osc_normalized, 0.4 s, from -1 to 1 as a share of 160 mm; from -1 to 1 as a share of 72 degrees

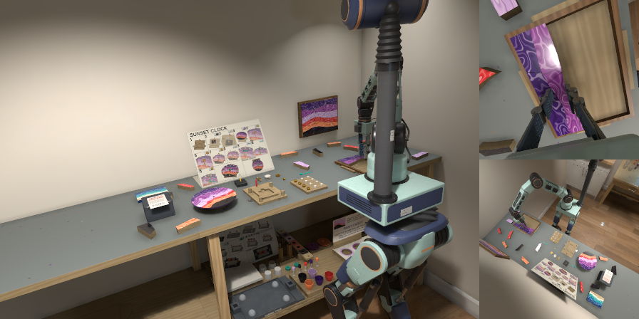R 493 -340 44, 1 0 -100, -99 10 -1, 30. Base. Camera -759 875 648, 88 -35 -33, -40 -91 -11

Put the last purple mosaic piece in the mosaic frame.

[0.000, 0.000, 0.000, 0.000, 0.000, 0.000, 0.35, 0.000, 0.000, 0.000]
